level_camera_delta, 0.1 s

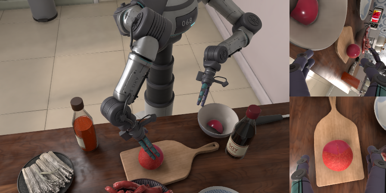R 13 665 427, 51 86 1, 27 -15 -95, 83, tips 0 -50 96, 8 49 96, -8 49 97. L 185 680 599, -33 58 -74, -23 -81 -54, 70, tips 0 41 96, 8 -41 97, -8 -40 97. Camera 783, 0 74 68, 100 1 0

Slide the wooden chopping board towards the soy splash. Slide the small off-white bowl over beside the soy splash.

R467499492500500493500t500500500i500500500m500500500 L478498486490506504499t500500500i500501500m500500500
